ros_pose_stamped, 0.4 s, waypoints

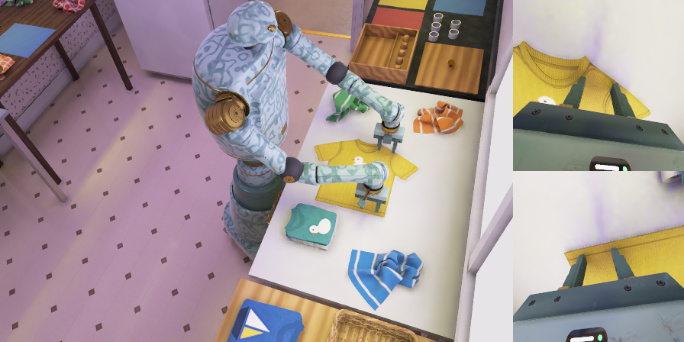R 531 -153 821, 0 -1 -100, -100 1 0, 46. L 534 143 824, 1 -1 -100, 100 0 1, 46. Base. Camera 620 -1105 2279, -30 54 -79, 93 36 -11
right_pose: {position: {x: 0.5305, y: -0.1533, z: 0.8212}, orientation: {x: 0.705, y: -0.710, z: 0.003, w: 0.003}}
right_gripper: {position: 0.0459}
left_pose: {position: {x: 0.5339, y: 0.1434, z: 0.8240}, orientation: {x: 0.707, y: 0.707, z: 0.000, w: 0.005}}
left_gripper: {position: 0.0465}
base: {forward: 0.0000, left: 0.0000, turn_left: 0.000}

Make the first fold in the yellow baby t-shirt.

right_pose: {position: {x: 0.5306, y: -0.1537, z: 0.8152}, orientation: {x: 0.704, y: -0.710, z: 0.003, w: 0.003}}
left_pose: {position: {x: 0.5344, y: 0.1424, z: 0.8187}, orientation: {x: 0.707, y: 0.707, z: 0.001, w: 0.005}}
base: {forward: 0.0002, left: -0.0001, turn_left: 0.000}
